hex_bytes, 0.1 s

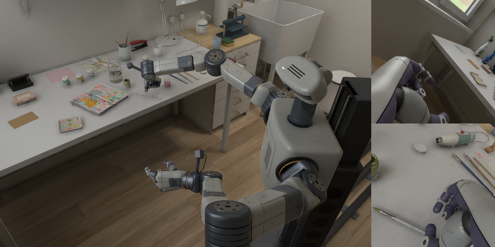R -193 856 1392, -20 98 6, 29 0 96, 10, tips 17 29 107, 17 65 108, 6 43 74, -10 40 66, -21 39 59. L -94 775 750, -46 32 83, 88 5 47, 34, tips 15 -13 124, 15 -80 125, 6 -44 75, -10 -40 66, -22 -39 60. Base. Camera 886, 1 61 79, 100 -1 0

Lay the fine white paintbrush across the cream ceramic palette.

7F97EE802800800800E66800800800800800800800800800800800800800800800800800800800800800A4B800800800800800800800800800800800800800800800800800800
